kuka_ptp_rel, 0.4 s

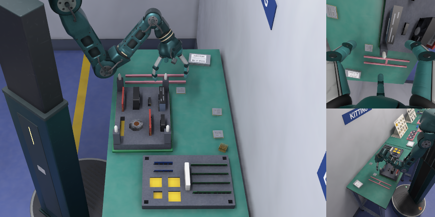R joints 32 13 125 -26 -103 -154, 364 -233 157, -2 -1 -100, -31 95 0, 126, tips 0 -71 153, 62 36 153, -62 36 152. Torso joints 731. Base. Camera -749 -1079 1351, 55 43 -71, 63 -78 1

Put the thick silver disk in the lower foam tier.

PTP_REL {A1 -6.58, A2 9.55, A3 -15.82, A4 4.24, A5 7.42, A6 -1.70}
GRIP(125.8)
